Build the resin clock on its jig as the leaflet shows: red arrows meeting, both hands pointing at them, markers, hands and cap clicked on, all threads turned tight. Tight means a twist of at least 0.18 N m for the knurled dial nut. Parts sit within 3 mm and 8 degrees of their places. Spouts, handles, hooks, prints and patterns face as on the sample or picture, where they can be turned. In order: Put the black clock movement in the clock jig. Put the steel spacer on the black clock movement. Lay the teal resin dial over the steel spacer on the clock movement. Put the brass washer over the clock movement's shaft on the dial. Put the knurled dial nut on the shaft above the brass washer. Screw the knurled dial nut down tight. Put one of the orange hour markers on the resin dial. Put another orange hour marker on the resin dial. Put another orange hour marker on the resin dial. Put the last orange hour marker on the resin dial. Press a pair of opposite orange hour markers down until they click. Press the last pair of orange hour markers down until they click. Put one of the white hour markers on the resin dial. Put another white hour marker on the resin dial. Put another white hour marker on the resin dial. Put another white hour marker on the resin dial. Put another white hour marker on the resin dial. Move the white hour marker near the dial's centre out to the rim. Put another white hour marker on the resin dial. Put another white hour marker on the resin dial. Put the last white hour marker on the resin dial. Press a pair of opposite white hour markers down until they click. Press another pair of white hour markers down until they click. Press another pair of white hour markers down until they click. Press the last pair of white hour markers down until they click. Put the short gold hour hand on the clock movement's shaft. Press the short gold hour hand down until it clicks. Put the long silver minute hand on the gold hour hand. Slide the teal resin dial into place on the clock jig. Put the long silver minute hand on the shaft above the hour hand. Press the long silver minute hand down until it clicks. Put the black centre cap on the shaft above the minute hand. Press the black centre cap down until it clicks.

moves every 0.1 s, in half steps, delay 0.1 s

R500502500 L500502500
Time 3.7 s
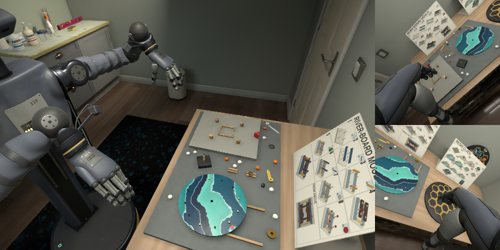C540 R442621335500600500588500452096t515488623i521606624m504606625r487607622l472604602e370602291 L470608449500600500412500548096t515512623i521394624m504394625r487393622l472396602e420603523

hold
R499504504504500499500
R498506512511500499500e498500499
R500510521515502499500e497496497
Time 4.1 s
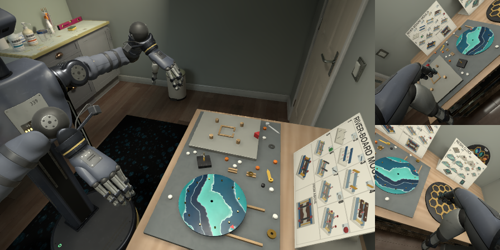C540 R442621336500600504588501452096t515488623i521606624m504606625r487607622l472604602e369602291 L470608449500600500412500548096t515512623i521394624m504394625r487393622l472396602e420603523

R500512527521502499500e494492494
R497514537530504499500e492498493
R494512544537506502500e490500493
R492514552545508504500e490498493
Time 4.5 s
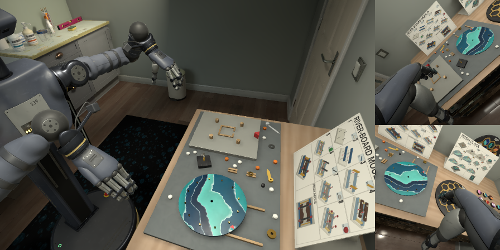C540 R442623344501598520586509450096t515488623i521606624m504606625r487607622l472604602e368602290 L470608449500600500412500548096t515512623i521394624m504394625r487393622l472396602e420602523

R490510558553510505500e483498488
R485504565560514509500e483496488
R482496568565520513500e483494488
R479488571572524519500e481500488
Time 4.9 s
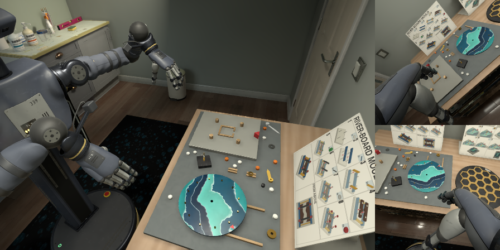C540 R439624360500578562579538452096t515488623i521606624m504606625r487607622l472604602e364602287 L470609449500600500412500548096t515512623i521394624m504394625r487393622l472396602e420603523

R480476569580530526500e479496487
R479464565586534534500e477494486
R482454555590538541500e475496486
R490442545593542549500e473496485
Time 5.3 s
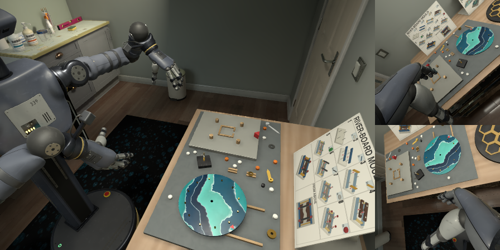C540 R435616374506537593559574467096t515488623i521606624m504606625r487607622l472604602e361602285 L470608449500600500412500548096t515512623i521394624m504394625r487393622l472396602e420603523

R497436528597546557500e469498484
R506436513599548565500e473498487
R516438495599546572500e473502487
R528442479600544574500e478502491
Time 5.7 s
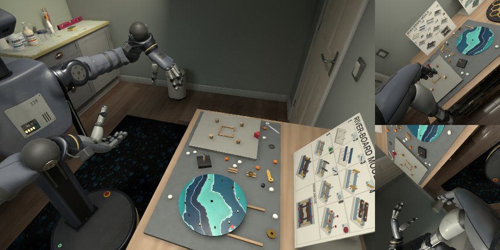C540 R438598378542472586511596526096t515488623i521606624m504606625r487607622l472604602e354601281 L470608449500600500412500548096t515512623i521394624m504394625r487393622l472396602e420603523

R536446465600544574500e480496491
R542446448597542569500e478498491
R545442432596542562500e478500491
R545444418594542555500e478498491
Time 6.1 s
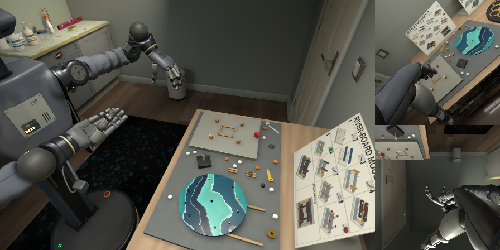C540 R448585366583458537489552585096t515488623i521606624m504606625r487607622l472604602e349601279 L470608449500600500412500548096t515512623i521394624m504394625r487393622l472396602e420603523

R543454407591542550500
R539468399587544549500
R531488397585544550500e483492494
R522508398582544552500e483496494
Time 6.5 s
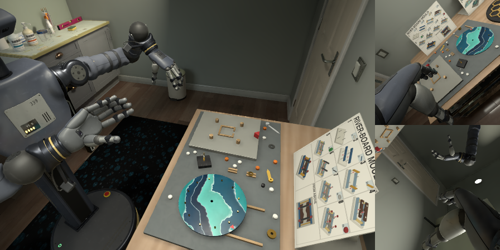C540 R456578346598480492507496600096t515488623i521606624m504606625r487607622l472604602e346599278 L470608449500600500412500548096t515512623i521394624m504394625r487393622l472396602e420603523

R512530403580542551500e481496494
R499544411576542550500e479490493
R487556422572540550500e479494493
R477562436566538551500e483494494
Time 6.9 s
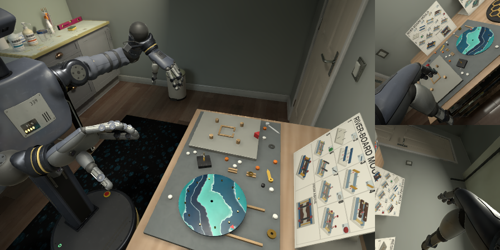C540 R457589323586537464550450570096t515488623i521606624m504606625r487607622l472604602e340598276 L470608449500600500412500548096t515512623i521394624m504394625r487393622l472396602e420603523

R467566445559538551500e483494494
R458566455554536549500
R452564461550536548500
R448560466544534546500
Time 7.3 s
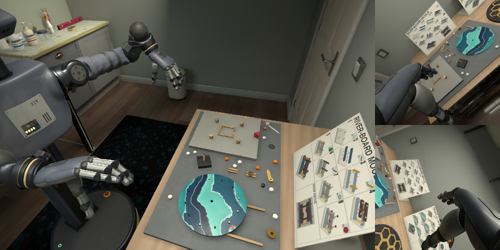C540 R449602314560573468579451536096t515488623i521606624m504606625r487607622l472604602e337598275 L470608449500600500412500548096t515512623i521394624m504394625r487393622l472396602e420602523

R444554471539530542500
R443548475536528539500
R445540482530526537500
R448532485525522533500
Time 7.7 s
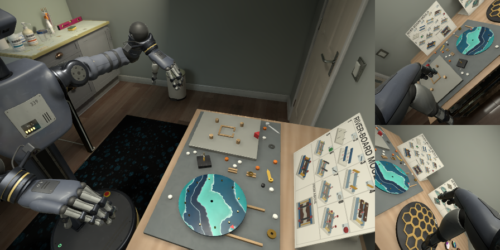C540 R434615309525596484597475502096t515488623i521606624m504606625r487607622l472604602e332596274 L470608449500600500412500548096t515512623i521394624m504394625r487393622l472396602e420603523

R453526489522518528500
R458522493519516525500
R464516495514512521500
R472512497510508516500
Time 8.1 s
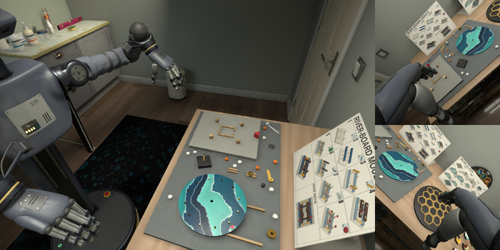C540 R424620307505600496599494488096t515488623i521606624m504606625r487607622l472604602e329596274 L470608449500600500412500548096t515512623i521394624m504394625r487393622l472396602e420603523

R479510500507506511500
R489506501504504506500
R496504501
hold
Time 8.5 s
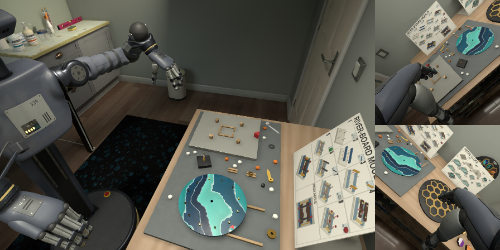C540 R421621307500600500599500485096t515488623i521606624m504606625r487607622l472604602e329595274 L470608449500600500412500548096t515512623i521394624m504394625r487393622l472396602e420603523

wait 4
R500504500
hold
hold
hold
B500500503
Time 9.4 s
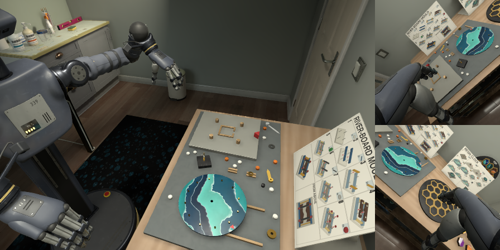C540 R421621307500600500599500485096t515488623i521606624m504606625r487607622l472604602e328596274 L470608449500600500412500548096t515512623i521394624m504394625r487393622l472396602e420603523

B500500513
B500500528
R501502503 L499502504 B500500544
B500500557
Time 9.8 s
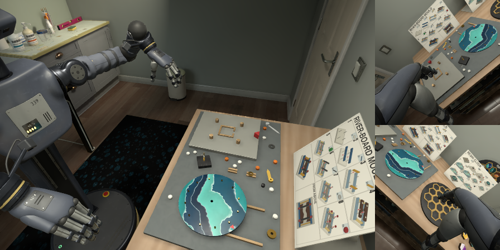C540 R429621314501600500600499492096t515488623i521606624m504606625r487607622l472604602e339596274 L467608459500600500409500542096t515512623i521394624m504394625r487393622l472396602e412603529

R503502505 L500504506 B500500566
B500500571
L497502501 B500500572
B500500570
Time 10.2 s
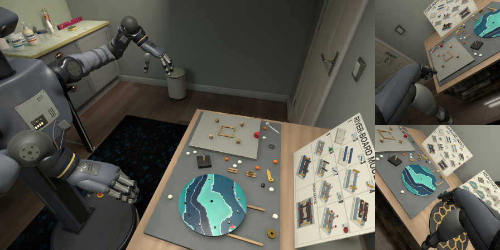C540 R447621336500600500599500512096t515488623i521606624m504606625r487607622l472604602e367596279 L455609486500600499403500522096t515512623i521394624m504394625r487393622l472396602e387604543

B500500564
B500500554
B500500541
R499502497 L501502498 B500500527
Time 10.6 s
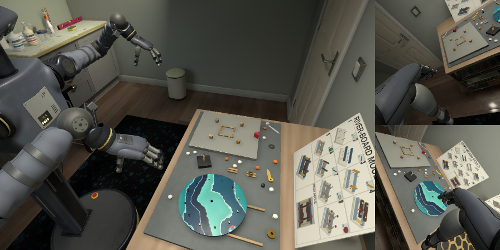C540 R458621357500600500596500528096t515488623i521606624m504606625r487607622l472604602e389596286 L441609506500600499400500506096t515512623i521394624m504394625r487393622l472396602e365604550

R499502496 L501502496
R498502493 B507500502
R499502496 L501500496 B518500498
B532500499
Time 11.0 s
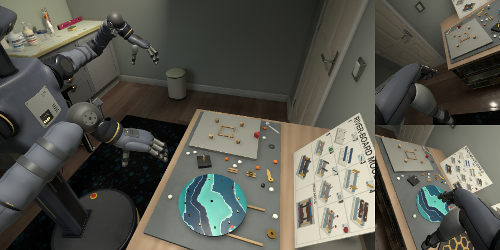C540 R461620358501600500595499530096t515488623i521606624m504606625r487607622l472604602e394596287 L442608507501600500400501504096t515512623i521394624m504394625r487393622l472396602e365603551

B543500500
B553500501
R506506500499500502500 B559500501
L500504500 B563500500
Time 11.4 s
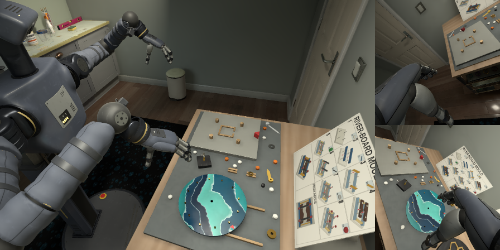C540 R481621358500600500595500530096t515488623i521606624m504606625r487607622l472604602e409596287 L461608506500600500400500504096t515512623i521394624m504394625r487393622l472396602e379603550

B564500500
R496498505 B563500501
B558500501
B550500501
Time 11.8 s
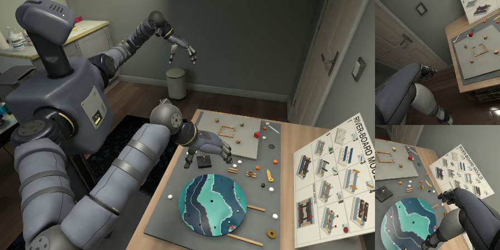C540 R510622357499600500595501531096t515488623i521606624m504606625r487607622l472604602e436595285 L491609505499600500400499504096t515512623i521394624m504394625r487393622l472396602e407605549

B540500501
B528500500
B515500499
hold
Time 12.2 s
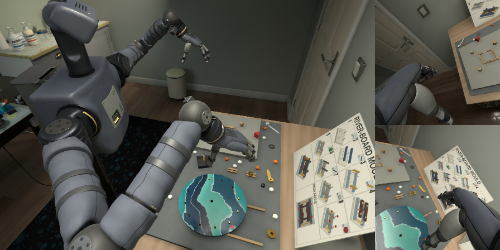C540 R524622356500600500595500531096t515488623i521606624m504606625r487607622l472604602e455595284 L505609504499600500400499504096t515512623i521394624m504394625r487393622l472396602e426605548

hold
L484500503
hold
hold
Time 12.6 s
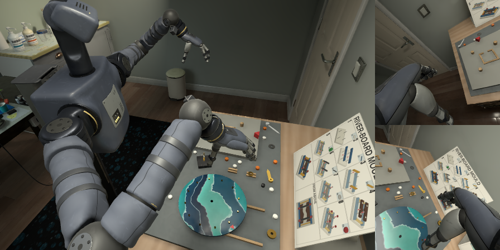C540 R523621356500600500595500531096t515488623i521606624m504606625r487607622l472604602e455595284 L503608505500600500400500504096t515512623i521394624m504394625r487393622l472396602e426605548

hold
hold
hold
hold
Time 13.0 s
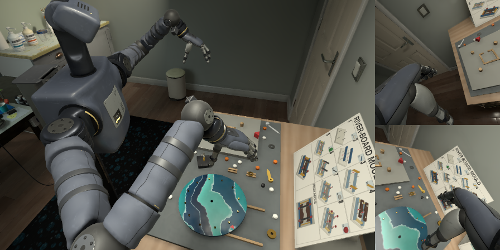C540 R524621357500600500595500531096t515488623i521606624m504606625r487607622l472604602e455595284 L504608505500600500400500504096t515512623i521394624m504394625r487393622l472396602e426605548

hold
R498504499
R497512501e509514505 L495514503e495490503
R496526501e509530505 L493530502e495506503
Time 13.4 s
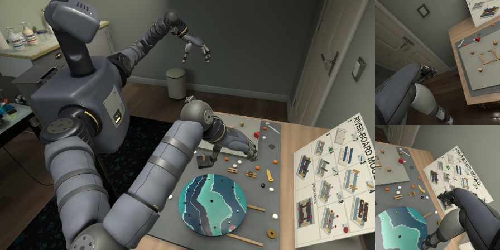C540 R524622356500600500595500531096t515488623i521606624m504606625r487607622l472604602e455596284 L504609505500600500400500503096t515512623i521394624m504394625r487393622l472396602e426606548

R497542501e509542505 L493544502e495524503
R498550499e507544504 L495550503e497532501
R498548499e507544504 L495550503e497530501
R498536499e509542505 L494540500e494514504
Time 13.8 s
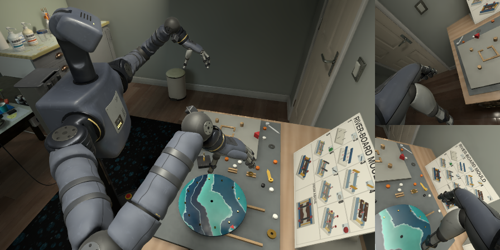C540 R524632356500600500595500531096t515488623i521606624m504606625r487607622l472604602e454604284 L504619505500600500400500503096t515512623i521394624m504394625r487393622l472396602e426617548

R496518501e510530507 L494522500e492492506
L493506502
hold
hold
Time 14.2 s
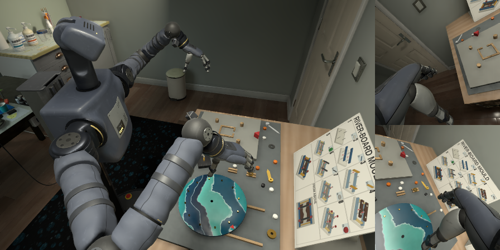C540 R524634356500600500595500531096t515488623i521606624m504606625r487607622l472604602e455608284 L504621505500600500400500504096t515512623i521394624m504394625r487393622l472396602e426618548

hold
R494510511500496500500t500501501i500499501m500498500r500498500l500499501
R488516524500490500500t500510501i500490501m500490500r500490500l500493504
R485520533500480500500t500512501i500487501m500488500r500488500l500492504
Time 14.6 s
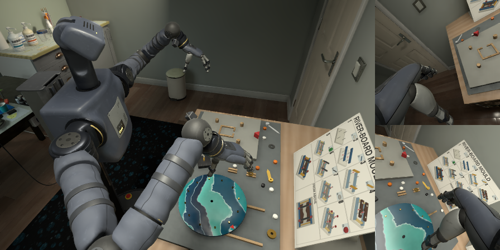C540 R523635358500600500595500533096t515489623i521604625m504605625r487605622l472604603e455608285 L504621505500600500400500504096t515512623i521394624m504394625r487393622l472396602e426618548

R484522537500472500500t500508501i500494500m500488500r500489500l501492504
R484524537500466500500t500506500i500495500m500495500r500495500l501497501
R483526539500464500500t500505500m500499500r500497500l500497501
R483524539501464498500t500518500i500490501m500497500
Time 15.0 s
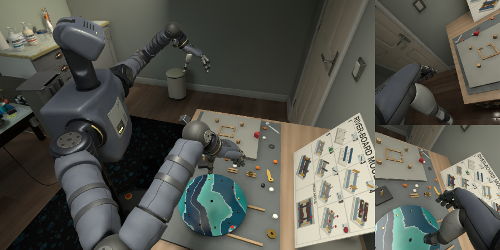C540 R520639366500600499585500552077t515501624i521593625m504593625r488593622l473594607e457610286 L504621505500600500400500504096t515512623i521394624m504394625r487393622l472396602e426618548

R483524539502466501500t500506500i500497500
R483524539502466501500t500497500i500501500m500499500
R483526539500464500500t500491500
R484524537500464500500
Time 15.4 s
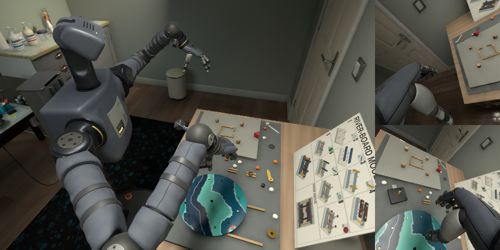C540 R517645375500600500567500575071t515505625i521590626m504591625r488592622l473590609e461614289 L504621505500600500400500504096t515512623i521394624m504394625r487393622l472396602e426618548

R483524539500464500500e525512521
R483524539500464500500
R483524539500466500500
R483526539502466501500
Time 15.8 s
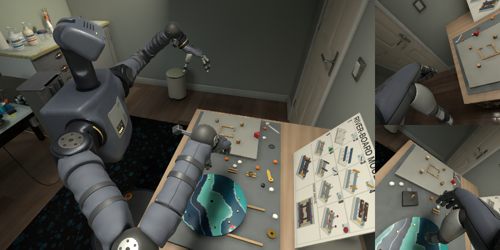C540 R514650383500600499545501589073t515503625i521591626m504591625r488592622l473590609e465617293 L504621505500600500400500504096t515512623i521394624m504394625r487393622l472396602e426618548

R483526539502464501500
R483524539500464500500
R483524539500464500500
R483526539500466500500
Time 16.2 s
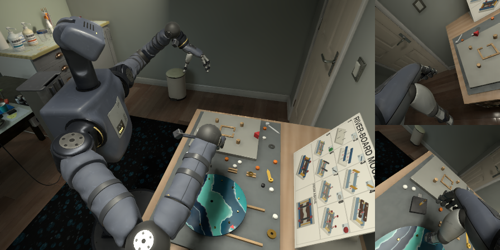C540 R511655392500600500519500598073t515503625i521591626m504591625r488592622l473590609e470621299 L504621505500600500400500504096t515512623i521394624m504394625r487393622l472396602e426618548

R484528537500466500500
R484528537501466498500
R484528537500468500500
R485530533500480500500e521514532
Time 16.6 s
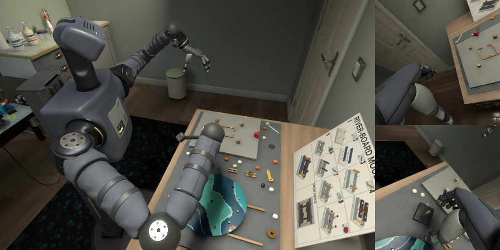C540 R508661399500600500495500600073t515503625i521591626m504591625r488592622l473590609e476625306 L504621505500600500400500504096t515512623i521394624m504394625r487393622l472396602e426618548

R488528525500492500500
R491518514
hold
hold
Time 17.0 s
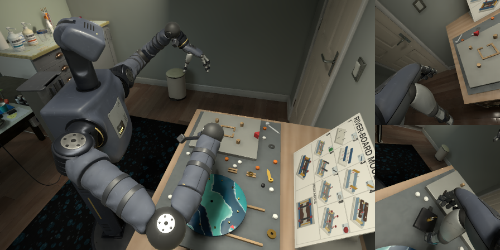C540 R507665403500600500491500600073t515503625i521591626m504591625r488592622l473590609e477626308 L504621505500600500400500504096t515512623i521394624m504394625r487393622l472396602e426618548

R498502499
R498504499
R498516499
R498530499
R497548501500498500500
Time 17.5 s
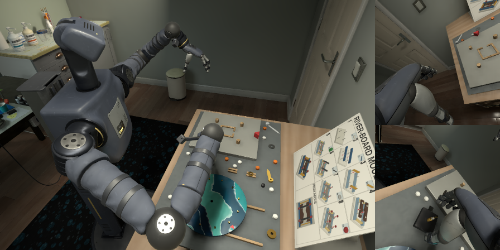C540 R507667403500600500491500600073t515503625i521591626m504591625r488592622l473590609e477628308 L504621505500600500400500504096t515512623i521394624m504394625r487393622l472396602e426618548

R497556501t500503500i500497500m500496500r500496500l500497500
R497548501t500511500i500489500m500489500r500488500l500496500
R498530499501500498500t500504500i500501500m500497500r500495500l499499500
R496514499t500507500i500498500m500499500r500496500l499500499
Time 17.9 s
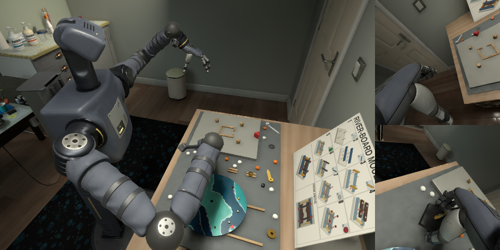C540 R507676403500600500490500600066t515506625i521587626m504587625r488587622l474585610e476632309 L504621505500600500400500504096t515512623i521394624m504394625r487393622l472396602e426618548

R496506499t500501500i500497500m500497500r500497500l499504499
Rt500503500i500497500m500495500l499503498
Rt500503500i500497500l499503498
R498502499t500502500m500499500l499499499
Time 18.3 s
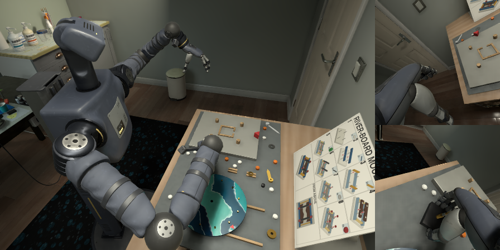C540 R507678403500600500490500600057t515511625i521583626m504583625r488582622l473584611e475633309 L504621505500600500400500504096t515512623i521394624m504394625r487393622l472396602e426618548

R498502499t500512499i500494500m500498500r500497500l499497498
Rt501522497i500490499m500495499
R498500499t501525495i500488498m500493499r500496499
R499488502500504500500l500501499
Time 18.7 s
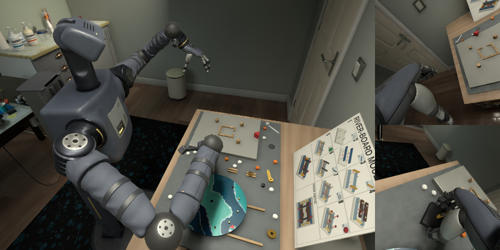C540 R507678403500600500490500600052t516514625i521582626m504582625r487581622l472580609e475633309 L504621505500600500400500504096t515512623i521394624m504394625r487393622l472396602e426618548

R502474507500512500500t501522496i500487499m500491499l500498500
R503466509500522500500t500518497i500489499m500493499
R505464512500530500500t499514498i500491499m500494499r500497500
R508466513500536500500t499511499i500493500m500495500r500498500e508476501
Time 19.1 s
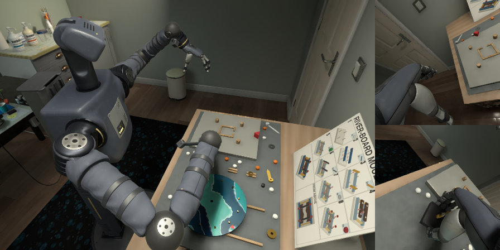C540 R508671405500600500505500600052t516514624i521582625m504581625r487581621l472578609e476630308 L504621505500600500400500504096t515512623i521394624m504394625r487393622l472396602e426618548

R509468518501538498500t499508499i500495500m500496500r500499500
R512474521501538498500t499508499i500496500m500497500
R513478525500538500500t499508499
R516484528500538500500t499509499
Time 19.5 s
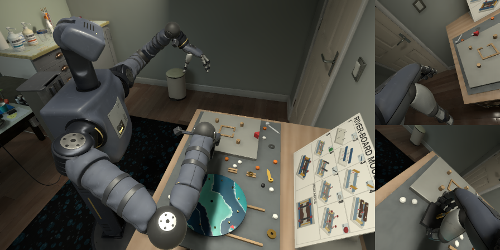C540 R511665409500600500532500595054t515513624i521582626m504581625r487581621l472578609e479626310 L504621505500600500400500504096t515512623i521394624m504394625r487393622l472396602e426618548

R517488531500536500500t500511499i500494499m500496499r500498500
R517492531500536500500t500512499
R517494531500538500500t500513499
R519496531500538500500t500512499
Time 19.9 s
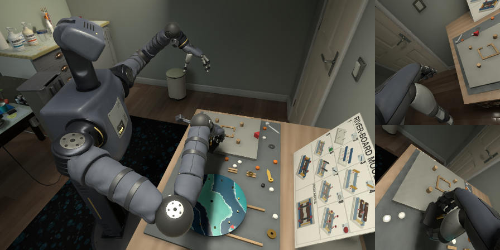C540 R516663415500600500557500582053t515513624i521581625m504581625r487580621l472578609e483625317 L504621505500600500400500504096t515512623i521394624m504394625r487393622l472396602e426618548

R519498531501538498500
R519498531501538498500t500511499
R517500533500538500500t500510499
R517500533500538500500
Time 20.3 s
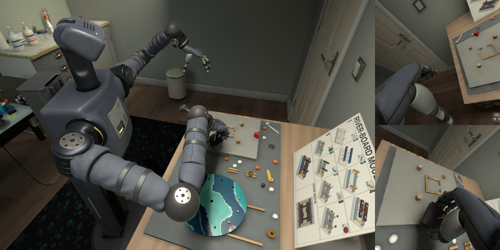C540 R520662422500600500578500563053t515513624i521581625m504581625r487580621l472578609e487625327 L504621505500600500400500504096t515512623i521394624m504394625r487393622l472396602e426618548

R519502531500538500500i499495500e517496552
R519502531500536500500
R517500531500536500500t501510499
R517500531500538500500
